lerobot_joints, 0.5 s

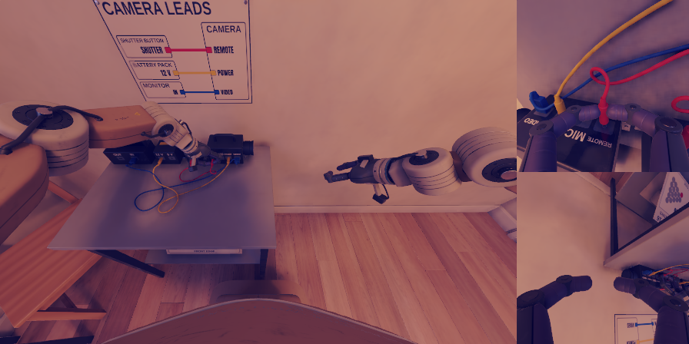R joints 66 62 -65 129 -56 -31 19, 450 -233 155, 61 35 -71, -50 86 0, 24, tips 0 -21 130, 0 20 131. L joints 91 15 -123 51 -36 20 52, 591 186 33, 28 -30 -91, 0 95 -31, 5, tips 0 12 129, 0 -10 130. Torso joints 429. Base. Head 0 50. Camera 105 -1 563, 64 0 -77, 0 -100 0
{"right_j1.pos": 65.8, "right_j2.pos": 61.8, "right_j3.pos": -65.1, "right_j4.pos": 128.7, "right_j5.pos": -56.3, "right_j6.pos": -30.5, "right_j7.pos": 19.4, "right_grip.pos": 19, "right_thumb_x.pos": 0.0, "right_thumb_y.pos": -20.6, "right_thumb_z.pos": 129.9, "right_index_x.pos": 0.0, "right_index_y.pos": 20.1, "right_index_z.pos": 130.7, "left_j1.pos": 90.8, "left_j2.pos": 14.8, "left_j3.pos": -123.2, "left_j4.pos": 50.5, "left_j5.pos": -36.3, "left_j6.pos": 19.8, "left_j7.pos": 52.1, "left_grip.pos": 4, "left_thumb_x.pos": 0.0, "left_thumb_y.pos": 11.8, "left_thumb_z.pos": 129.5, "left_index_x.pos": 0.0, "left_index_y.pos": -9.9, "left_index_z.pos": 130.5, "t1.pos": 428.8, "forward.pos": 0.0, "left.pos": 0.0, "turn_left.pos": 0.0, "pan.pos": -0.1, "tilt.pos": 50.0}

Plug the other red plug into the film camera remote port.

{"right_j1.pos": 65.8, "right_j2.pos": 61.8, "right_j3.pos": -65.1, "right_j4.pos": 128.7, "right_j5.pos": -56.3, "right_j6.pos": -30.5, "right_j7.pos": 19.4, "right_grip.pos": 20, "right_thumb_x.pos": 0.0, "right_thumb_y.pos": -20.9, "right_thumb_z.pos": 129.9, "right_index_x.pos": 0.0, "right_index_y.pos": 20.3, "right_index_z.pos": 130.7, "left_j1.pos": 90.4, "left_j2.pos": 13.5, "left_j3.pos": -123.7, "left_j4.pos": 47.5, "left_j5.pos": -36.1, "left_j6.pos": 21.5, "left_j7.pos": 51.7, "left_grip.pos": 0, "left_thumb_x.pos": 0.0, "left_thumb_y.pos": -5.2, "left_thumb_z.pos": 117.4, "left_index_x.pos": 0.0, "left_index_y.pos": 17.1, "left_index_z.pos": 108.4, "t1.pos": 428.8, "forward.pos": 0.0, "left.pos": 0.0, "turn_left.pos": 0.0, "pan.pos": -0.1, "tilt.pos": 50.0}
